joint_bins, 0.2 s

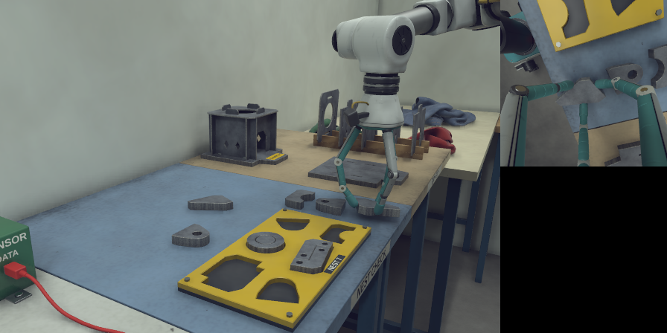R joints 106 75 -117 136 -97 78 -69, 300 -251 888, 0 0 -100, 63 -77 0, 40, tips 0 -26 199, 25 14 199, -22 13 201. Torso joints 350. Base. Camera 153 537 1185, 43 -86 -28, -89 -45 0

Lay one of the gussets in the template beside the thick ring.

131 119 134 127 136 131 127 37 128 128 128 128 128 128 128 128 128 128 128 128 128
